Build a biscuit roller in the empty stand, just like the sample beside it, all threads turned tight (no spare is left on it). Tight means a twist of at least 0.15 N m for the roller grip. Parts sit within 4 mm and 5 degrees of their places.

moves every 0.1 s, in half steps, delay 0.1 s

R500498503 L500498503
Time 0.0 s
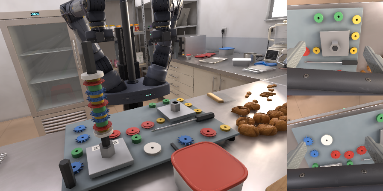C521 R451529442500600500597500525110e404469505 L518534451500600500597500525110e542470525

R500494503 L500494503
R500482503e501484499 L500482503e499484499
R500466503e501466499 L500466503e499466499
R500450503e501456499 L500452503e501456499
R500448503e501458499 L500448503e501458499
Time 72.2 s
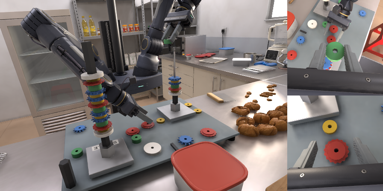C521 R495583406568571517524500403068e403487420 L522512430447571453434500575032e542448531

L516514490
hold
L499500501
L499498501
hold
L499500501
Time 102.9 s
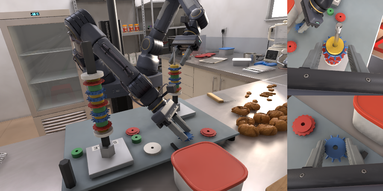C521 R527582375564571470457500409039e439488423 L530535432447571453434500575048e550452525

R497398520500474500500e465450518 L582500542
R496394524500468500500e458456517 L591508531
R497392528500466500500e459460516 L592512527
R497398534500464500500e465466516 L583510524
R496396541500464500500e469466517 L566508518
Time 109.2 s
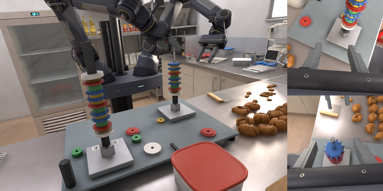C521 R521520424564567536551497414068e414461439 L560538442447571453434500575048e556456527

R409526449499516501500
R407536446499522501500
R405540448500524503500
R407544452501524501500e446498511
R409548455500526503500e449500511 L499498501
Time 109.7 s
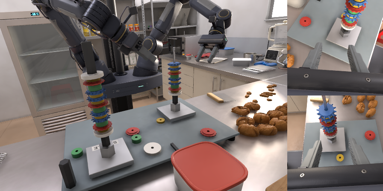C521 R499527412569568526537498407050e402459443 L560538442447571453434500575048e556456527

R407550458500526503500
R408552462500526503500
R408554462500528503500
R411558462500528503500
R411560459500526503500
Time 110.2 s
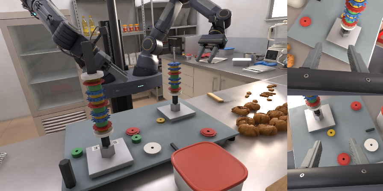C521 R473542399572569507511499401050e388460447 L560538442447571453434500575048e556455527

R415560455501522501500
R418562449501520501500
R425560445499516501500
R428562439499514501500
R432562438500510500500
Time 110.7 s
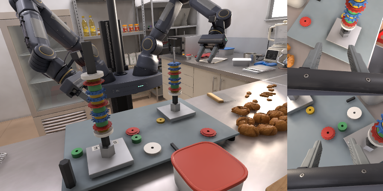C521 R451559386571570494492499400050e381468441 L560538442447571453434500575048e556455527

R434564436501508501500
R439562436499506501500e479564459
R448558445499506501500
R460548460500504500500
R479540479
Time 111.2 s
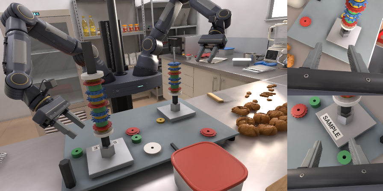C521 R436575369570571490486500401050e377483431 L560538442447571453434500575048e556455527

R492538494
R499526501
R500512503500502500500
hold
hold
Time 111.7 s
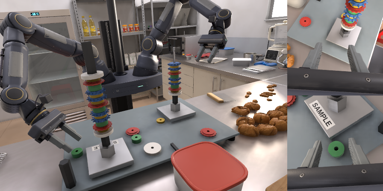C521 R434582368570571489485500401050e376488429 L560538442447571453434500575048e556455527

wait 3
R501498501
hold
hold
R501510501
R501520501
R501528501
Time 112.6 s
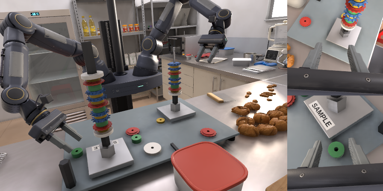C521 R434584368570571489485500401050e376489428 L560538442447571453434500575048e556455527

R500528503
R499522501
R499516501
R500508500
hold
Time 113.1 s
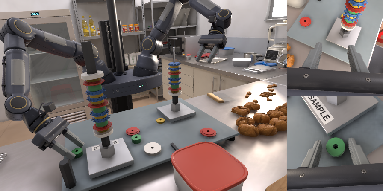C521 R434590368570571489485500401050e376493427 L560538442447571453434500575048e556455527

hold
R500498503500500500476
hold
hold
hold
hold
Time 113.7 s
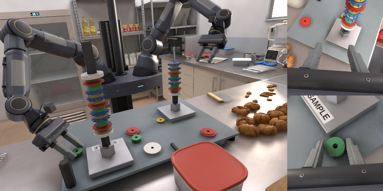C521 R434590367570571489485500401035e376493427 L560538442447571453434500575048e556455527

hold
R500494503 L500500500500500500521
R500478503 L496506487
R501460501 L492516472
R507448507499498501500 L484530451
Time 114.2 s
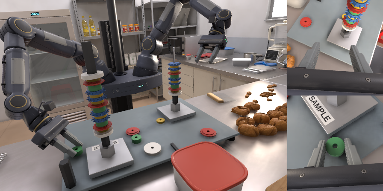C521 R434586367570571489485500401034e376490428 L559539439447571453434500575069e557457525

R518442518500494500500 L482540431500498500500
R538438535500490500500 L479544419
R555434552500486500500 L479546414
R568432562500484500500 L480546412499498499500
R572434564501482499500 L482544414499496499500
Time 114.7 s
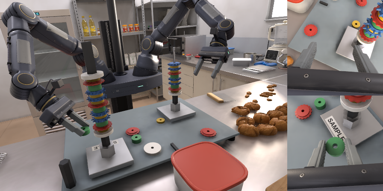C521 R444571376570571494493499400034e379479433 L554550420447571453433499575069e563464512

R572436561501482499500 L482546417
R575434561500480500500e524462521 L483552415
R576434559500478500500 L483556418500498500500
R579434557500476500500 L484560422500496500500
R579434554500474500500 L486562426
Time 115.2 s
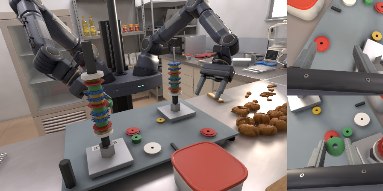C521 R466553393570571509513500401034e388466440 L549566395448571452432499573069e566481488

R579436551500474500500 L487562434497498500500
R578436549501476499500 L489556449
R581434552501476499500 L491548466499498499500
R579436551499478499500 L499538484
R582438551499480499500 L500532497
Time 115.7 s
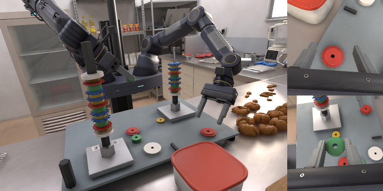C521 R485538404566571523533500406034e396461442 L546579383449571451431500572069e564493477

R581440549500482500500 L500520503
R582438551500484500500
R579438551501486499500
R579438551501488499500e542500494
R578444549500490500500
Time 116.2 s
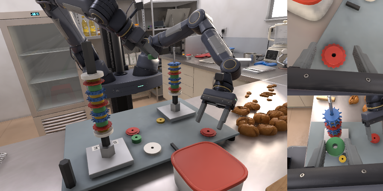C521 R509520419562571534548500412034e409459442 L547583383449571451431500572069e565497475

R578448549500492500500
R566460541499494499500
R551478531500496497500
R535500524
R527514518500498500500
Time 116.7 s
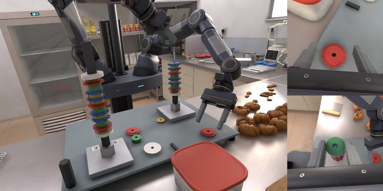C521 R525513428560571537552500415034e420459442 L547583383449571451431500572069e565497475

R514512511
R504504504
hold
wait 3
R496500501
hold
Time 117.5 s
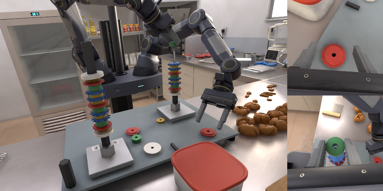C521 R527514429560571537553500415034e422460441 L547583383449571451431500572069e565497475

hold
R497498503
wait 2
R499500501
R499502501
R499504501
R497506503
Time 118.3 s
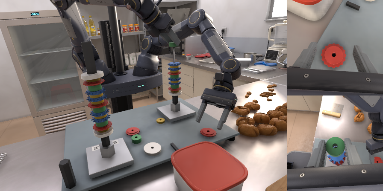C521 R527515429560571537553500415034e422460441 L547583383449571451431500572069e565497475

R497506503
R499506501
R499508501
R499510501
hold
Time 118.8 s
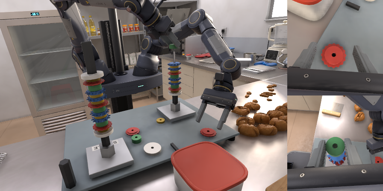C521 R527517429560571537553500415034e422460441 L547583383449571451431500572069e565497475

hold
hold
R497510503 L499510501
R497526503 L499520501
R499544501 L499528501
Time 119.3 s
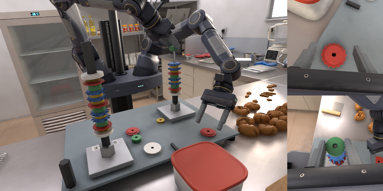C521 R527520429560571537553499415034e422461440 L547585383449571451431500572069e565498475

R496558501 L499528501
R499548501 L499522501
R499532501 L499514501
R497516503
hold
